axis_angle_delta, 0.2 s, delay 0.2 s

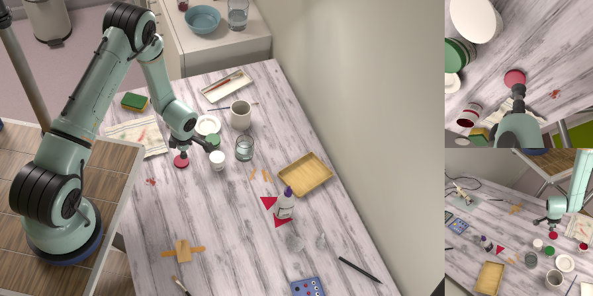R 425 368 60, 0 -1 -100, 0 -100 1, 40. Camera 718 -503 1403, -11 57 -82, 98 21 2

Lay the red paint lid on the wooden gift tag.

position: -1.5 1.5 -0.9; rotation: 0.91 -0.38 0.18 0.2
